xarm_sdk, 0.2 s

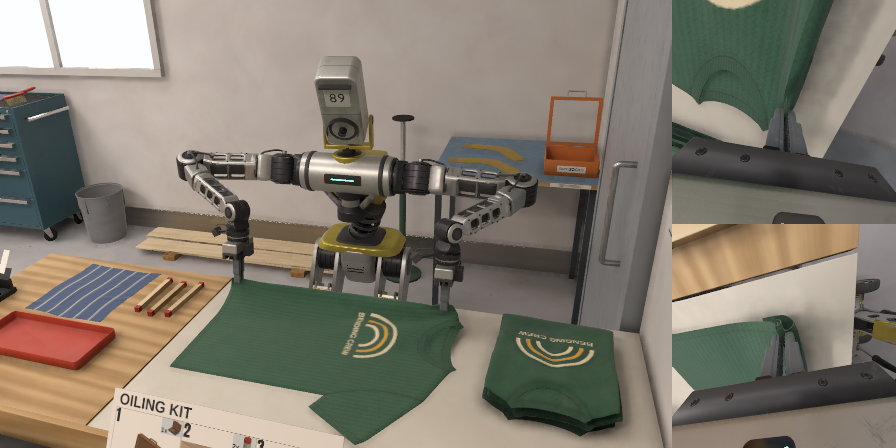R 335 -267 866, 17 0 -99, -99 -1 -17, 6. L 331 354 866, 18 0 -98, -98 -1 -18, 4. Base. Camera 1726 554 1729, -86 -31 -40, -32 95 -4
right.set_servo_cartesian([334.8, -267.1, 866.2, -170.2, -0.2, -89.7])
right.set_gripper_position(45)
left.set_servo_cartesian([331.0, 353.8, 866.3, -169.7, 0.1, -89.6])
left.set_gripper_position(29)
base.move(0.0, 0.0, 0.0)

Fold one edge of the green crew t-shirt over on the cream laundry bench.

right.set_servo_cartesian([321.0, -267.0, 852.2, -170.2, -0.2, -89.7])
right.set_gripper_position(60)
left.set_servo_cartesian([317.4, 354.0, 852.7, -169.7, 0.2, -89.6])
left.set_gripper_position(7)
